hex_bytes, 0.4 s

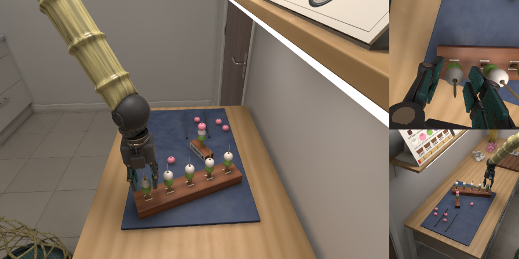R -145 512 449, 0 100 0, 99 0 15, 44. Base. Camera 647, 0 59 80, 100 0 0

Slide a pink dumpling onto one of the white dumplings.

84082355D8008008009B5800800800
